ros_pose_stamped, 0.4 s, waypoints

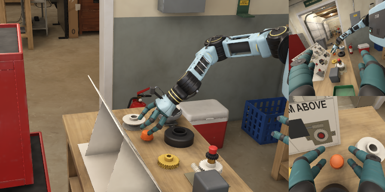R 580 -232 67, 67 -6 -74, -9 -100 0, 55, tips 19 -35 131, 19 35 131, -19 36 131, -19 -36 131. L 348 306 318, 20 -98 -7, -95 -17 -27, 112, tips 19 66 131, 19 -66 131, -19 -66 131, -19 66 131. Base. Camera 876 970 718, -21 -89 -40, -98 21 5
right_pose: {position: {x: 0.5803, y: -0.2324, z: 0.0666}, orientation: {x: 0.933, y: -0.044, z: 0.358, w: 0.017}}
right_gripper: {position: 0.0547}
right_thumb: {thumb_x: 0.0186, thumb_y: -0.0354, thumb_z: 0.1307}
right_index: {index_x: 0.0186, index_y: 0.0354, index_z: 0.1309}
right_middle: {middle_x: -0.0186, middle_y: 0.0355, middle_z: 0.1309}
right_ring: {ring_x: -0.0186, ring_y: -0.0361, ring_z: 0.1308}
left_pose: {position: {x: 0.3483, y: 0.3063, z: 0.3181}, orientation: {x: 0.497, y: -0.535, z: 0.582, w: 0.357}}
left_gripper: {position: 0.1117}
left_thumb: {thumb_x: 0.0186, thumb_y: 0.0661, thumb_z: 0.1310}
left_index: {index_x: 0.0186, index_y: -0.0661, index_z: 0.1310}
left_middle: {middle_x: -0.0186, middle_y: -0.0661, middle_z: 0.1310}
left_ring: {ring_x: -0.0186, ring_y: 0.0662, ring_z: 0.1310}
base: {forward: 0.0000, left: 0.0000, turn_left: 0.000}

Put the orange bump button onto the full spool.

right_pose: {position: {x: 0.5830, y: -0.2331, z: 0.0431}, orientation: {x: 0.933, y: -0.044, z: 0.358, w: 0.017}}
right_gripper: {position: 0.0552}
right_thumb: {thumb_x: 0.0186, thumb_y: -0.0357, thumb_z: 0.1307}
right_index: {index_x: 0.0186, index_y: 0.0358, index_z: 0.1310}
right_middle: {middle_x: -0.0186, middle_y: 0.0359, middle_z: 0.1310}
right_ring: {ring_x: -0.0186, ring_y: -0.0365, ring_z: 0.1309}
left_pose: {position: {x: 0.3483, y: 0.3064, z: 0.3181}, orientation: {x: 0.498, y: -0.535, z: 0.582, w: 0.357}}
base: {forward: -0.0002, left: -0.0002, turn_left: 0.000}
